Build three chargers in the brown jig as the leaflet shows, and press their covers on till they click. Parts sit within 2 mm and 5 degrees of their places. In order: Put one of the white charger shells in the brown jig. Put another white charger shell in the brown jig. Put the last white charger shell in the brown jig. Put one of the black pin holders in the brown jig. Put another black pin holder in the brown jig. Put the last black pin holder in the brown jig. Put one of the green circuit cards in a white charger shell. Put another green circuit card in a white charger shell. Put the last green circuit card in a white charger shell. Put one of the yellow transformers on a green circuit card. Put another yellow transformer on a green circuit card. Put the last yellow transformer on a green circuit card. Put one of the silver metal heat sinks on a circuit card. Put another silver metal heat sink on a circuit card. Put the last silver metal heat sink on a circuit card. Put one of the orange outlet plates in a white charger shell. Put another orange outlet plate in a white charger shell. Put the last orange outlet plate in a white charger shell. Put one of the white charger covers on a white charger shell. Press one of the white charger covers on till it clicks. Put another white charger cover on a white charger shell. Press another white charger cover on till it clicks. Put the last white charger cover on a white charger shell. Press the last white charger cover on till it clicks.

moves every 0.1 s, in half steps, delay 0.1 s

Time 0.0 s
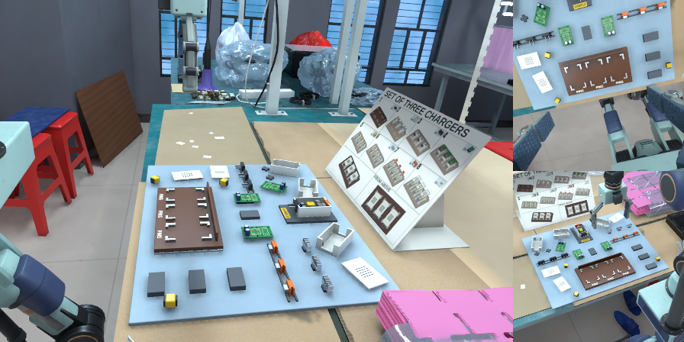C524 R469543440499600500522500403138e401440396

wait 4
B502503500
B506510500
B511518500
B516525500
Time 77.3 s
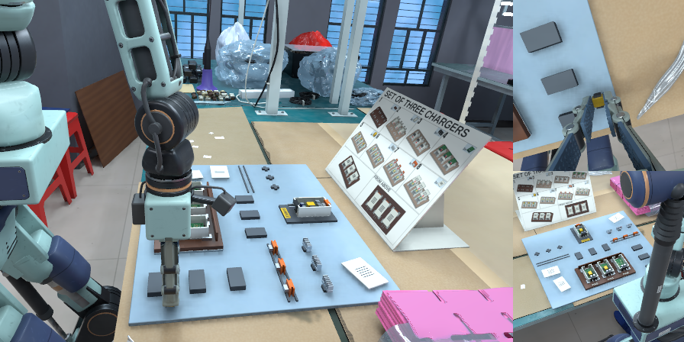C524 R474608375499600500515500401018e442456384

R499446558501532502500
R498464574501550502500
R498484574500566500500
R499496569502572499500
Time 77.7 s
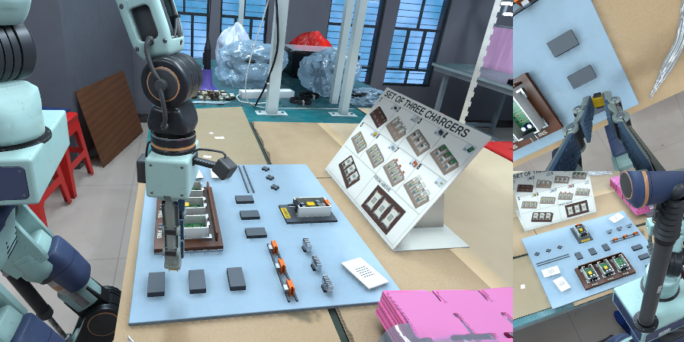C524 R473599386499600500492500400018e437450394

R498500567502576499500
R498500563500576500500e506498543
R500500562501574502500e504498544
R499500565502574499500
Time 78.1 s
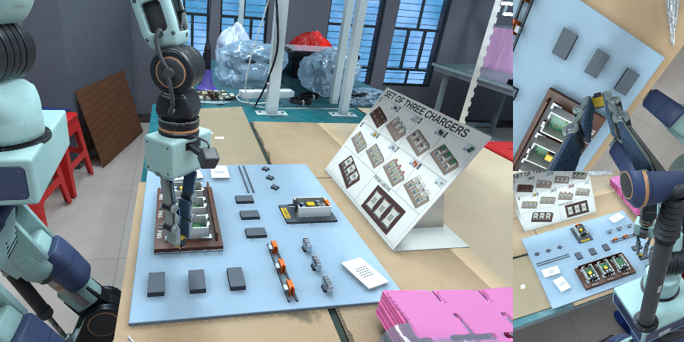C524 R473599400499600499440499420018e437449405

R498502567502574499500
R498504572500572500500
R499510575500566500500
R499522558500542500500
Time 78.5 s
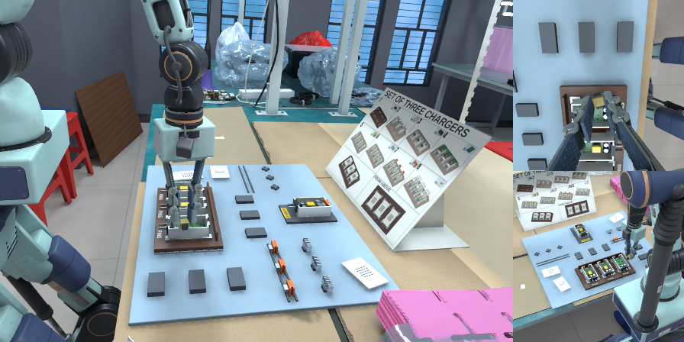C524 R472599414499600500407499463018e438449417

R499530530
R500522511
R501508502502500499500
hold
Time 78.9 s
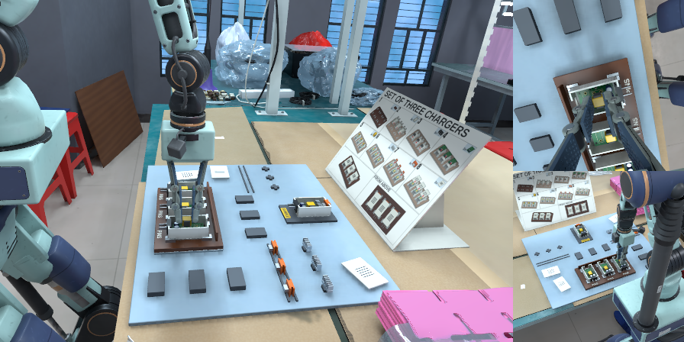C524 R472604423499600500402499481018e442452424

hold
hold
R499502498
R499504498500502500500
R500506500
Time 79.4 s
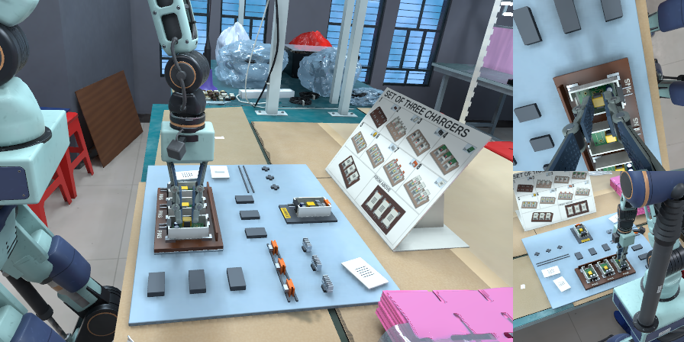C524 R472604423499600500402499481018e442452423

R500506500
R500504500
R500502500
R500502500500500500510
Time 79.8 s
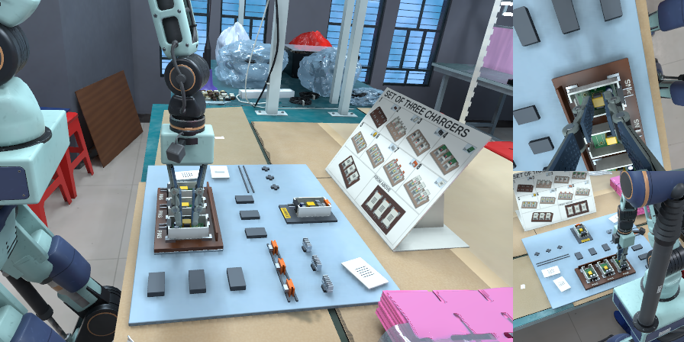C524 R472605423499600500402499482018e443453423

R500500500500500500503
R502498499
R506484498
R516472492
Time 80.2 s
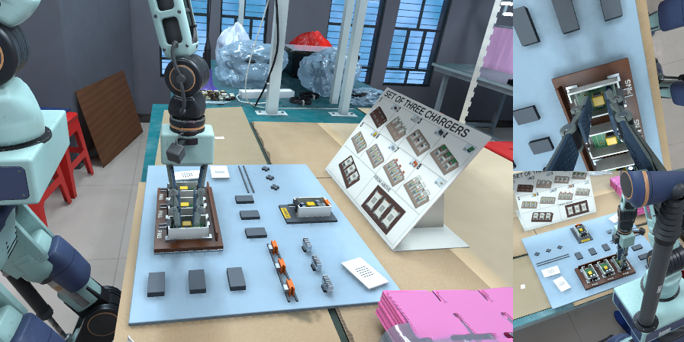C524 R472605423499600500402499482021e443453423

R545478478
R578492464
R595500453
R599500451
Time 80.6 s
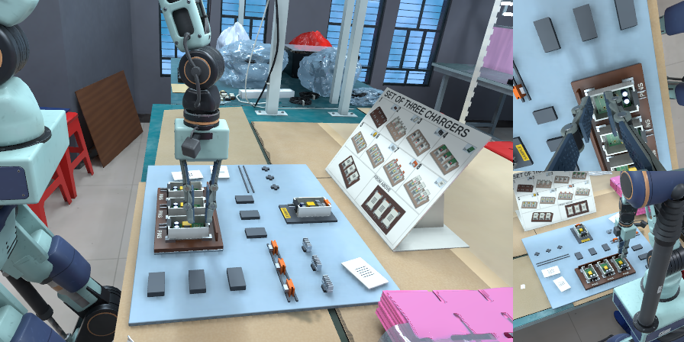C524 R482601418499600500402499482021e444453421

R599500451
R600500453499498498500
R602500452
R600500453
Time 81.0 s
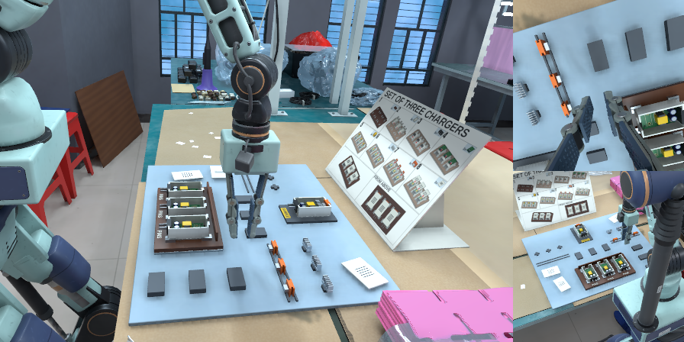C524 R506601407499600500402499481021e457463416

R601500451
R599500451
R594500455
R585502459e540552470
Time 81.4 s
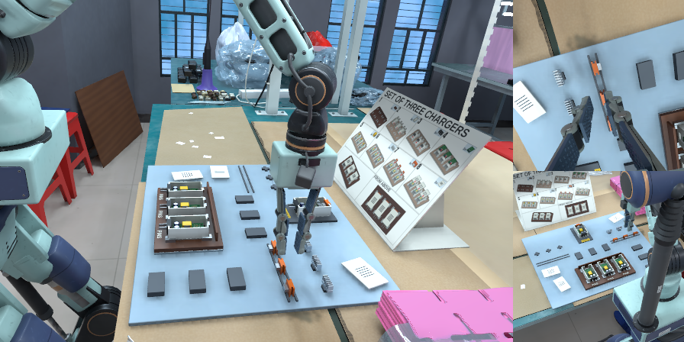C524 R528601397498600500402498481021e468474411

R563510469
R538518483
R517512494
R506504498
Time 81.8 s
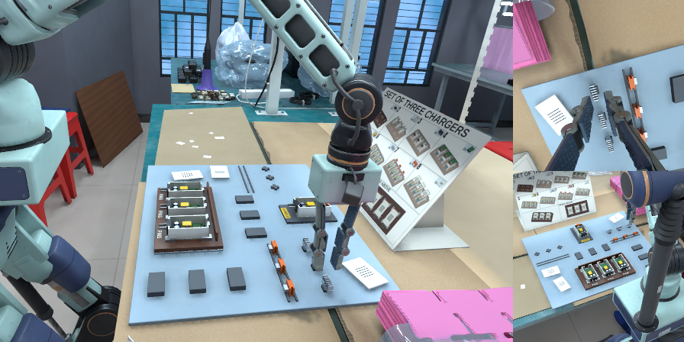C524 R540603391499600500402499481021e473481408

hold
hold
R500512500
R502524499
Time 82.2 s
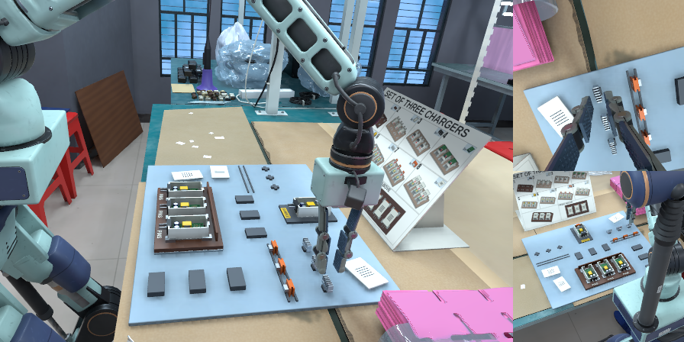C524 R540604391499600500402499481021e473482408

R504528499
R504524499
R500518500
R500514500
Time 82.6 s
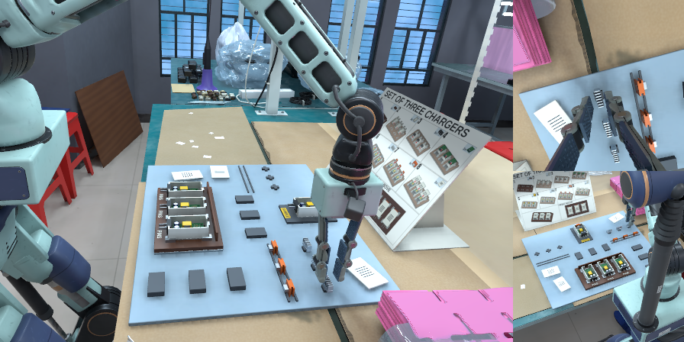C524 R541609391499600500402499481021e475485407

R500508500
R500504500502500499486
hold
hold
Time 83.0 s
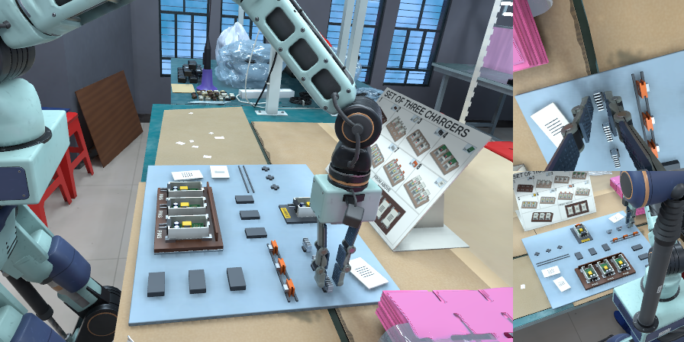C524 R541611391499600501402500481019e475486407

hold
R500496500
R498480501500500500497
R493460505
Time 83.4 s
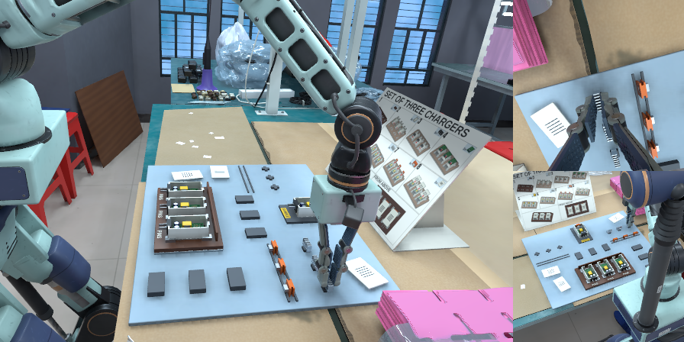C524 R541611391500600501402500481009e475486406

R470446518
R443444530
R418460542
R403484550
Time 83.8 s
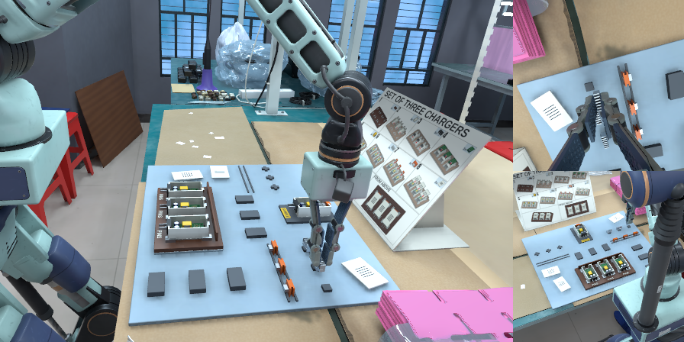C524 R532600395500600501402501481009e465471411

R400498553
R399500556499500503500
R399500554
R399500554
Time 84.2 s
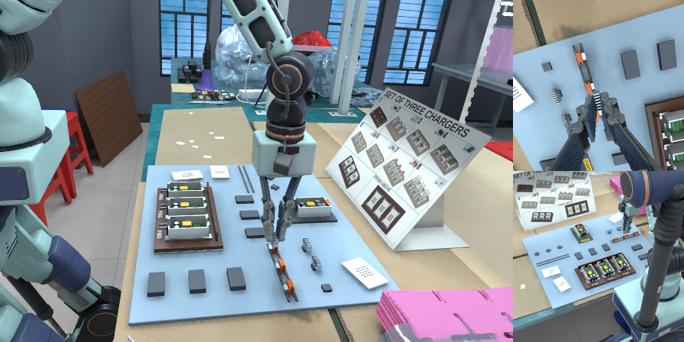C524 R513599405500600500402500481009e457462416

R400500553
R401502555
R402504552
R415510546
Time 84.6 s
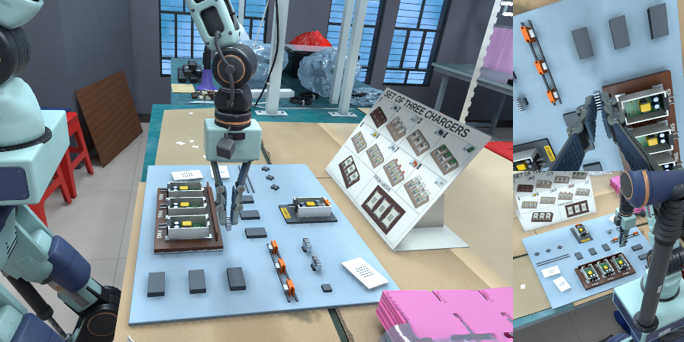C524 R488599418500600500402500481009e443453422

R443522530
R472530515
R491522505
R498508501
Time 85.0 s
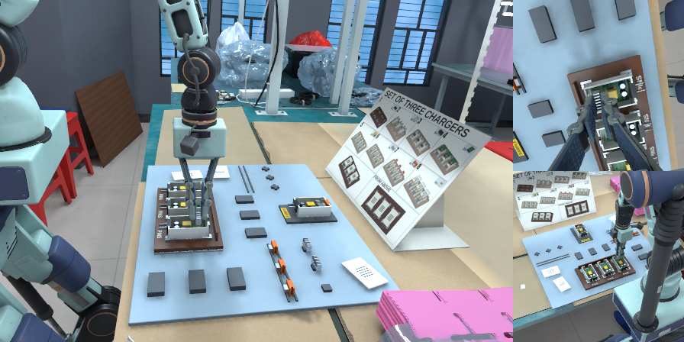C524 R478603424500600500402500481009e442453424

hold
hold
R500502500
hold
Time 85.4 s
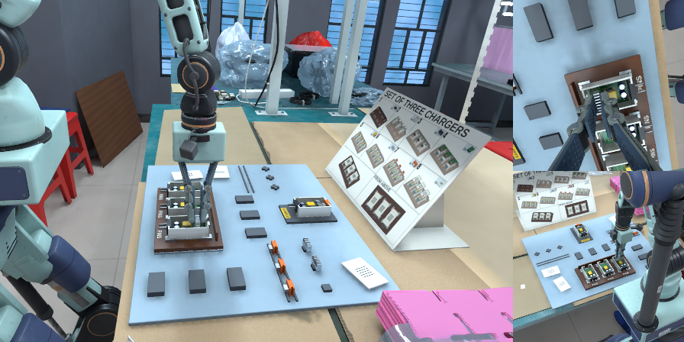C524 R477604424499600500402499481009e444454424

R500504500
R500506500500502500500
R500506500
R502504499
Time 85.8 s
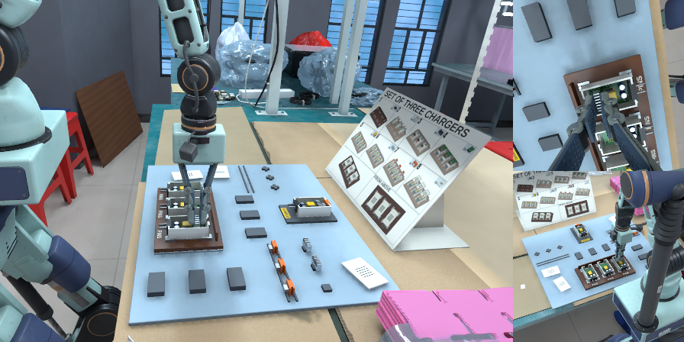C524 R477605424499600500402499482009e444454424

R502502499
R500502500500500500503
hold
hold
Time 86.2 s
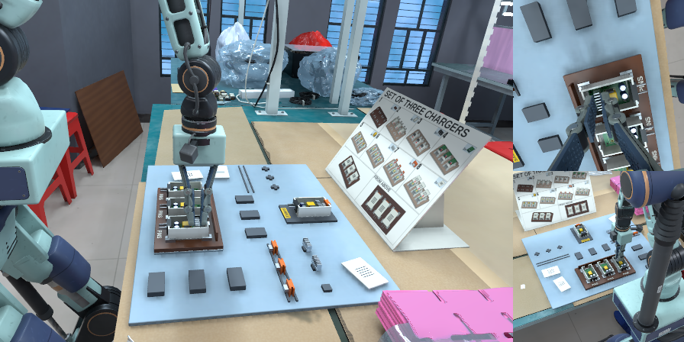C524 R477606424499600500402499482012e445455424

R500496500
R502492499
R509482496
R522476491500500500509
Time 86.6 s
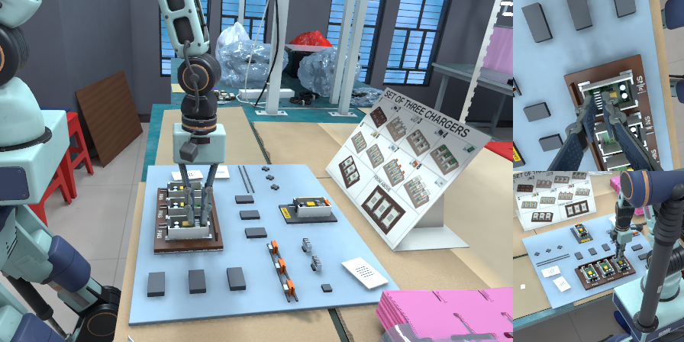C524 R478604423499600500402499482012e444454424

R552482484
R581492476
R597500469
R603500467
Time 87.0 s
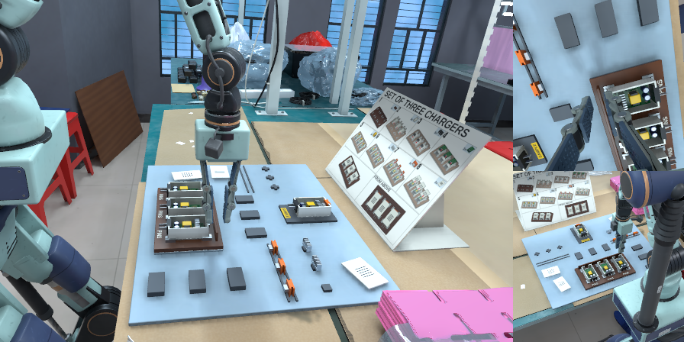C524 R494601419499600500402499482021e449457423

R605500466
R607500465
R605500466e551542476
R605500466e550546474
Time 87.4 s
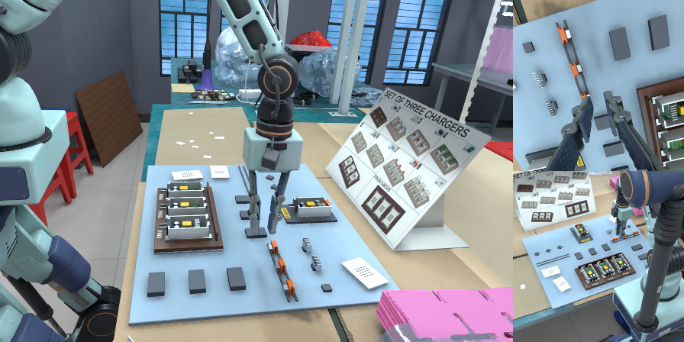C524 R514601413498600500402498482021e457464421

R599502468501498497500e547550482
R590504472e542550486
R566510481e532542488
R541516489
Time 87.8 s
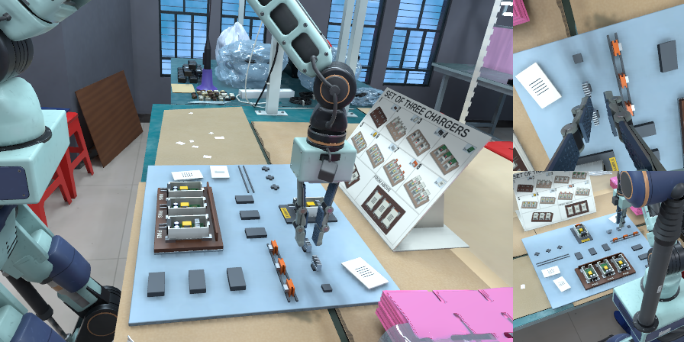C524 R535602406499600501402499481021e468475416

R518514495
R504504499
hold
hold
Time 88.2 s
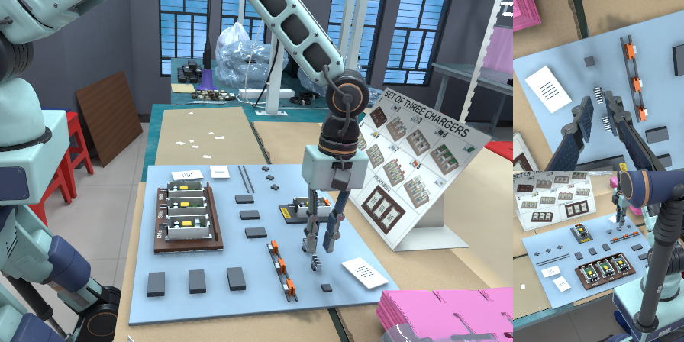C524 R538604405499600501402499481021e471479415

R500512500
R500524500
R500528500
R500524500
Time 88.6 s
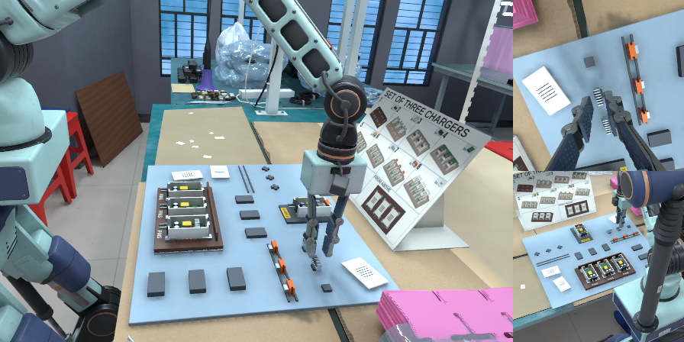C524 R538607405499600501402499481021e472480415

R500518500
R500514500
R500508500
R500504500500500500486
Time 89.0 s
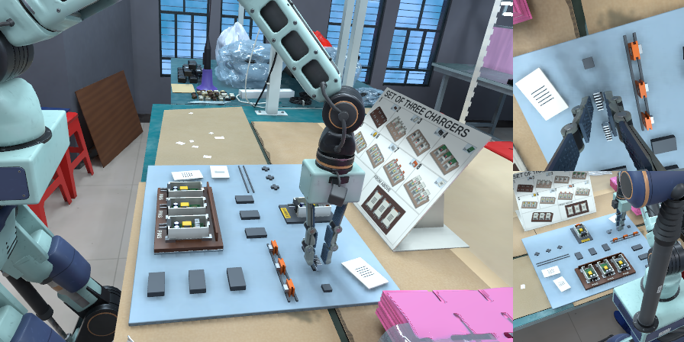C524 R538611405499600501402499481021e473483415

hold
hold
hold
hold
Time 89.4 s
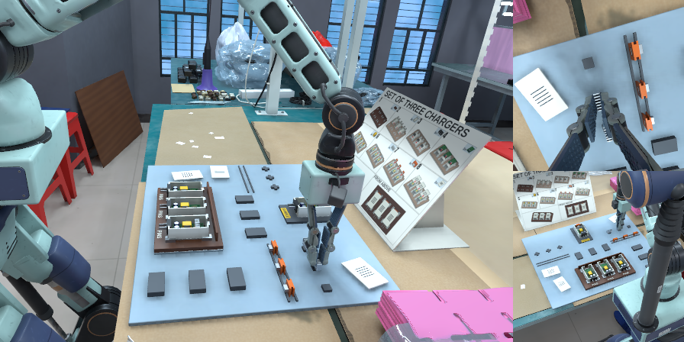C524 R538611405499600501402499481009e474483415

hold
R500496500500500500497
R499478503
R493458505
R467446519
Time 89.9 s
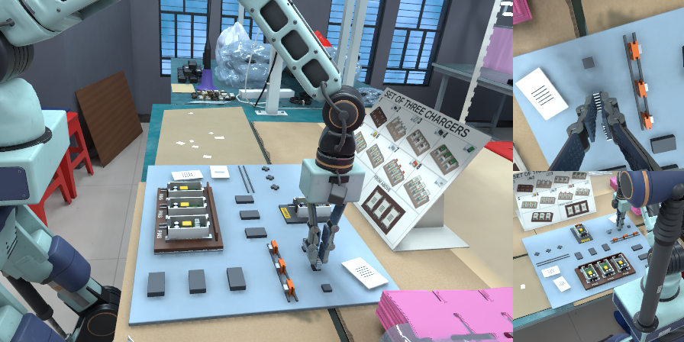C524 R538609406499600501402499481009e473482415

R439446536
R417462551
R404484558498500501500
R400498562
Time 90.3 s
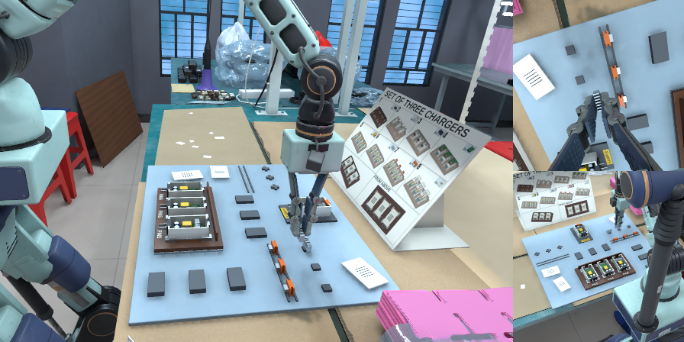C524 R526599412500600501402500481009e463469419

R398500563
R399502560
R399500560
R399500560
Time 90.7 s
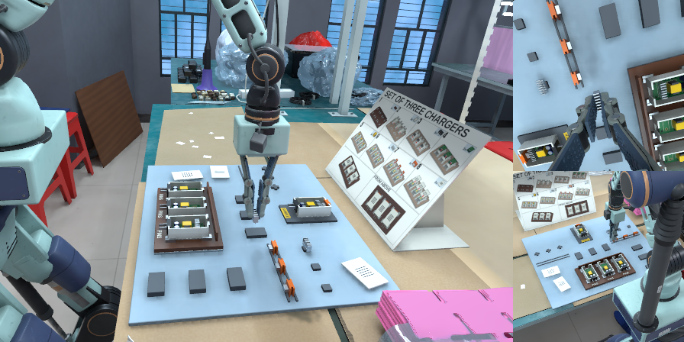C524 R501599427500600500402500481009e448457428

R400500562
R406504557
R413510553
R441522536
